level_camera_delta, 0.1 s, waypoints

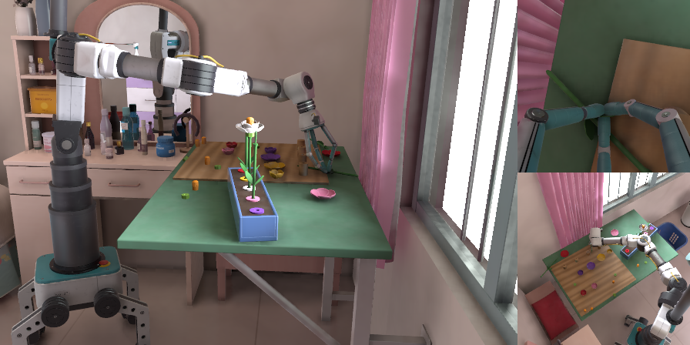R 233 448 1563, 33 93 -14, -87 36 33, 0, tips 0 -5 199, 5 3 199, -6 4 200. Base. Camera 1253, 0 28 96, 100 -2 0

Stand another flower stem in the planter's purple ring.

R500500500500500500518t500516493i479489490m521487489 B500500500
